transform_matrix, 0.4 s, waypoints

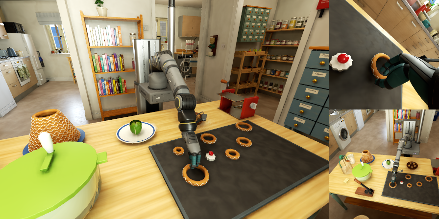R 684 -106 37, -10 3 -99, 96 -26 -10, 22, tips 13 22 105, 18 56 105, 3 57 105. Base. Camera 1023 -360 433, -84 36 -41, 39 92 -1
matrix: 0.265 0.959 -0.098 0.684 0.964 -0.263 0.032 -0.106 0.005 -0.103 -0.995 0.037; gripper: 0.022; thumb: 0.013 0.022 0.105; index: 0.018 0.056 0.105; middle: 0.003 0.057 0.105
base: 0.000 0.000 0.000

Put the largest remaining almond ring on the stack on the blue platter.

matrix: 0.265 0.959 -0.097 0.685 0.964 -0.264 0.031 -0.107 0.004 -0.102 -0.995 0.024
